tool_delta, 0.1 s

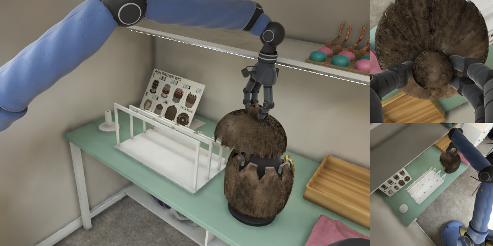R 277 432 928, -2 100 0, -26 0 97, 46, tips 0 -35 176, 15 35 178, -15 33 178. Base. Camera 850, 2 47 88, 100 -5 0

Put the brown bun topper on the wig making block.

R481457503501498499485t500509498i500492498m500495499 B500500500
